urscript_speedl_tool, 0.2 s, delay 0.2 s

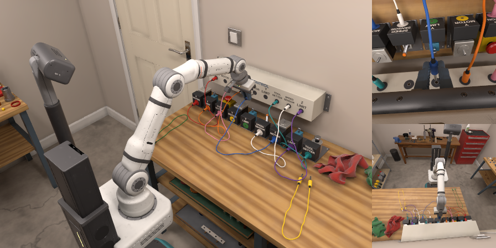R 214 915 1444, 27 93 26, -69 0 72, 14. Base. Camera 1110, -5 59 81, 100 9 0

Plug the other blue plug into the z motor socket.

speedl(in_tool([-0.018, 0.000, 0.002, 0.00, 0.00, 0.00]), a=5)
rq_move(254)
set_base([0.000, 0.000, 0.00])
